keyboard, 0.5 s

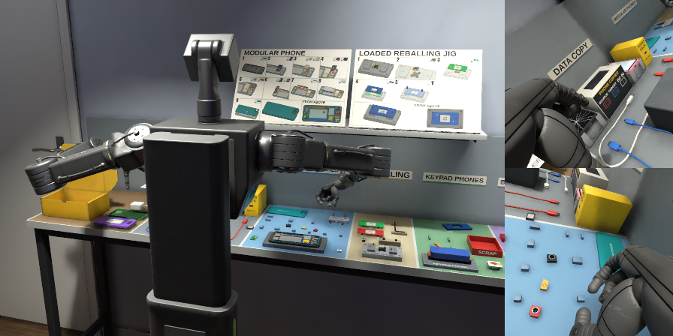R 268 586 1593, -25 93 -27, -73 0 69, 10, tips 14 23 91, 14 56 92, 5 36 62, -8 34 56, -18 33 50. L -426 495 1634, 33 94 6, -71 29 -64, 81, tips 13 10 103, 18 -89 104, 3 -89 105, -11 -90 102, -24 -88 86. Base. Camera 667, 0 26 96, 100 0 0

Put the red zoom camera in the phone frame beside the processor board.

R> d2 f2 w2 x1 L> d2 w2
